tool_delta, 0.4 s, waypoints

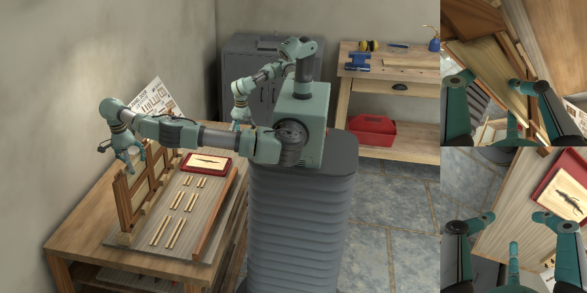R 73 1036 1757, 0 100 0, -97 0 26, 72, tips 0 -44 147, 38 22 146, -38 22 147. L -367 917 1339, 13 99 -3, -96 14 26, 56, tips 0 -2 141, 44 -30 146, -44 -30 146. Base. Camera 2012, -1 53 85, 100 3 0

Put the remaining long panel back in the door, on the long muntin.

R500500500500500500499t500500501i500500500m500499500 L500499507500500500499t500492495i499505500m501506500 B500500500
